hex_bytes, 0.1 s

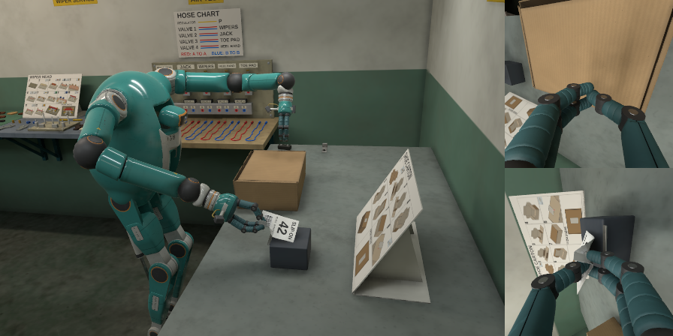R -9 617 1101, 89 43 -18, -42 90 11, 0, tips 0 -7 144, 12 5 145, -12 2 146. L 100 531 1648, -9 91 -41, 17 42 89, 0, tips 0 5 144, 12 -2 145, -12 -2 146. Base. Camera 735, -2 37 93, 100 6 0

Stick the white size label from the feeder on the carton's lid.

7FE735782800800800FFF800800800800800800800800800800800800800800800FFF800800800800800800800800800800800800
